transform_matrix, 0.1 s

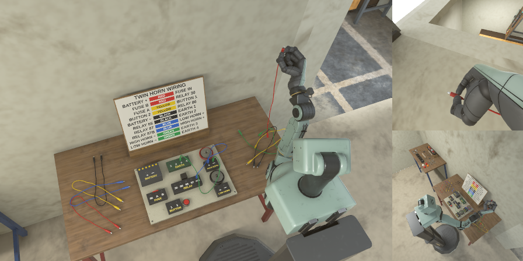R 599 -227 699, 74 52 42, 54 -84 9, 0, tips 23 43 129, 25 66 131, 8 54 76, -14 51 68. Base. Camera -202 447 1574, 52 -21 -83, -34 -94 3
matrix: -0.394 0.540 0.744 0.599 -0.160 -0.837 0.523 -0.227 0.905 0.087 0.416 0.699; gripper: 0.000; thumb: 0.023 0.043 0.129; index: 0.025 0.066 0.131; middle: 0.008 0.054 0.076; ring: -0.014 0.051 0.068
base: 0.000 0.000 0.000

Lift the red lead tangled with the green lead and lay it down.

matrix: -0.381 0.576 0.723 0.645 -0.171 -0.812 0.557 -0.212 0.909 0.089 0.408 0.697; thumb: 0.024 0.052 0.125; index: 0.027 0.056 0.125; ring: -0.014 0.052 0.068
